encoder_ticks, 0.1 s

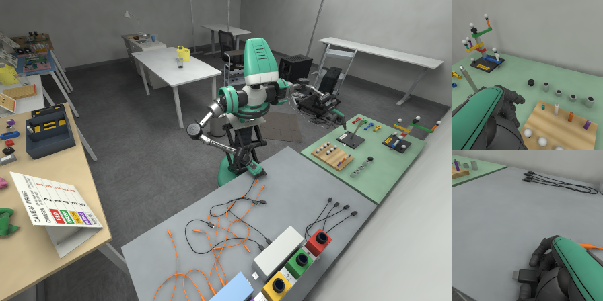R joints 39 62 -54 115 69 -37 31, 449 -114 778, -18 46 -87, 94 35 -1, 16, tips 17 27 105, 17 71 107, 7 44 73, -10 40 64, -21 39 58. L joints 111 111 -94 130 54 -68 98, 442 470 992, 45 -21 -87, -44 -90 -1, 72, tips 15 12 123, 15 -106 124, 6 -43 75, -10 -40 66, -21 -39 60. Torso joints 212. Base. Camera 1140 -674 1748, -68 30 -68, 38 92 2
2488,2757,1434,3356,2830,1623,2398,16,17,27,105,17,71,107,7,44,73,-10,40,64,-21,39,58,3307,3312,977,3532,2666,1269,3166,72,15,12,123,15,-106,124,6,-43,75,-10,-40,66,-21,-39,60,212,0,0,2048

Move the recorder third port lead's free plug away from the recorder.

2493,2762,1439,3364,2834,1615,2403,5,18,34,103,18,64,104,7,44,70,-10,41,62,-20,39,56,3307,3312,977,3532,2666,1269,3166,71,15,12,123,15,-105,123,6,-43,75,-10,-40,66,-21,-39,60,212,0,0,2048
